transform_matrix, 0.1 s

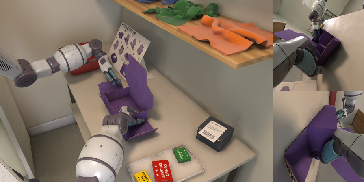R 649 24 30, 84 1 -54, 0 100 2, 0, tips 22 48 153, 35 65 154, 7 65 153. L 653 363 51, 39 -36 -85, 18 93 -31, 29, tips 21 -33 153, 30 -83 154, 6 -83 155. Base. Camera 264 -706 779, 36 73 -58, 89 -45 -1
right matrix: -0.538 -0.002 0.843 0.649 0.015 1.000 0.012 0.024 -0.843 0.019 -0.538 0.030; gripper: 0.000; thumb: 0.022 0.048 0.153; index: 0.035 0.065 0.154; middle: 0.007 0.065 0.153
left matrix: -0.903 0.183 0.389 0.653 0.032 0.931 -0.362 0.363 -0.428 -0.315 -0.847 0.051; gripper: 0.029; thumb: 0.021 -0.033 0.153; index: 0.030 -0.083 0.154; middle: 0.006 -0.083 0.155
base: 0.000 0.000 0.000

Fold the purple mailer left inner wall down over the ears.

right matrix: -0.524 -0.008 0.852 0.647 -0.002 1.000 0.008 0.022 -0.852 0.003 -0.524 0.016; thumb: 0.025 0.078 0.140; index: 0.029 0.047 0.145; middle: 0.007 0.058 0.149
left matrix: -0.904 0.182 0.388 0.654 0.032 0.931 -0.362 0.364 -0.427 -0.315 -0.848 0.050; gripper: 0.021; thumb: 0.021 -0.036 0.153; index: 0.030 -0.078 0.154; middle: 0.006 -0.078 0.155
